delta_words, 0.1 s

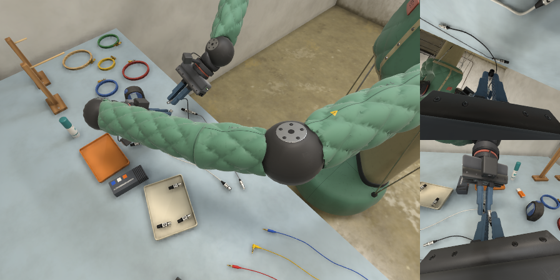R -140 599 546, -73 56 -39, -61 -27 75, 9. L -168 632 514, 70 57 44, -64 20 74, 10. Camera 1527, -3 84 54, 100 3 0

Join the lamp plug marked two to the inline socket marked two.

R right 3 down 6 away 11 tipaway 8 ccw 3 tipleft 4 close 9 L right 1 up 2 away 8 tipnear 7 ccw 3 tipright 2 close 10
